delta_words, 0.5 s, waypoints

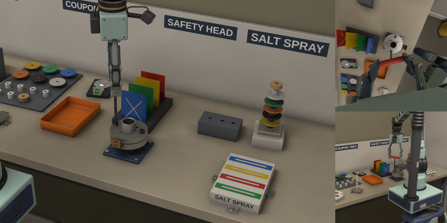R -109 579 1099, 1 100 0, 15 0 -99, 78. Base. Camera 775, 2 52 86, 100 -3 0

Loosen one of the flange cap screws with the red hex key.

R left 1 cw 65 tipleft 1 close 10 B500500500
